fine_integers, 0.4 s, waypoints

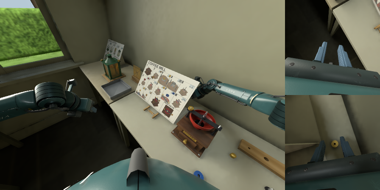R 646 -363 68, 47 31 -82, 55 -84 0, 41. L 427 247 190, 47 -5 -88, -9 -100 1, 31. Base. Head -2 41. Camera 114 -2 557, 75 -2 -66, -3 -100 0
64612,-36274,6841,-27266,-8094,-8473,4131,42688,24665,19016,30189,-1376,7523,3081,0,0,0,-306,7193

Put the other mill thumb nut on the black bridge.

64707,-36306,1502,-27318,-8081,-8544,4131,42668,24659,19024,30183,-1378,7523,3081,5,0,1,-301,7195
